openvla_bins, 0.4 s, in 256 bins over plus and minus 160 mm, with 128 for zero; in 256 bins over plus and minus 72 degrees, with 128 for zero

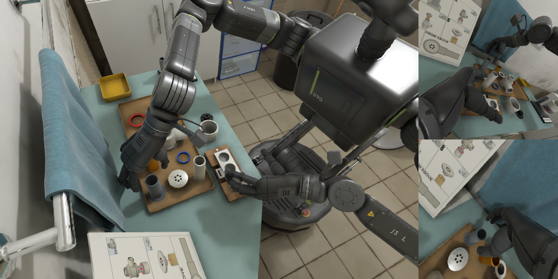R -145 86 556, -4 57 82, -75 53 -40, 69, tips 15 5 124, 24 88 126, 6 89 126, -10 40 66, -21 39 60. L 99 61 592, -53 -46 71, 83 -44 34, 96, tips 15 12 123, 21 -106 124, 4 -106 125, -13 -107 122, -28 -104 102. Base. Camera 1392, 4 -57 -82

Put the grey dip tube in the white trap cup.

126 142 146 128 128 128 116 128 137 128 128 120 128 128 120 128 128 128 128 128 128 128 128 128 128 128 128 128 255 128 128 128 128 128 128 128 128 128 128 128 128 128 128 128 128 128 128
